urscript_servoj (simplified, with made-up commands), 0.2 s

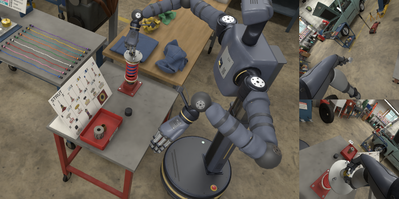R joints 82 64 -98 78 -53 59 106, 539 -355 315, -1 0 -100, 30 95 0, 12, tips 15 32 124, 23 61 125, 5 58 123, -10 43 56, -22 42 51. L joints 94 84 -69 117 70 -91 55, 470 429 552, 0 0 -100, -91 -42 0, 96, tips 15 12 123, 21 -106 124, 4 -106 125, -13 -107 122, -28 -104 102. Torso joints 860. Base. Camera 694 1038 1512, -14 -64 -76, -99 8 11
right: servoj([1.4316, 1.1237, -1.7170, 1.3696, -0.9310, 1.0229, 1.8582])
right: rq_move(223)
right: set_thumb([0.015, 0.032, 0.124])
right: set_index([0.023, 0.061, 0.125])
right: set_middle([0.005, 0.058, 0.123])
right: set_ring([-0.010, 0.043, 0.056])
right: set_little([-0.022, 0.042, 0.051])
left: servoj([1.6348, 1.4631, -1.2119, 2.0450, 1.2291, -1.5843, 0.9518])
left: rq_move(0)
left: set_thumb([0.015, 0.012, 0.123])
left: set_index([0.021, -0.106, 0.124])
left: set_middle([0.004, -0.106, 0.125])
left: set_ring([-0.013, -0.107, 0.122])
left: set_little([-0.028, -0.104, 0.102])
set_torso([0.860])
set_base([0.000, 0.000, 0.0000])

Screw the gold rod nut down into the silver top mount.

right: servoj([1.4360, 1.0001, -1.7174, 1.1807, -0.8680, 1.2940, 1.4991])
right: rq_move(211)
right: set_thumb([0.014, 0.030, 0.124])
right: set_index([0.023, 0.064, 0.125])
right: set_middle([0.005, 0.061, 0.123])
right: set_ring([-0.010, 0.042, 0.056])
right: set_little([-0.021, 0.042, 0.051])
left: servoj([1.6347, 1.4639, -1.2119, 2.0449, 1.2295, -1.5837, 0.9512])
set_base([0.000, 0.000, -0.0004])
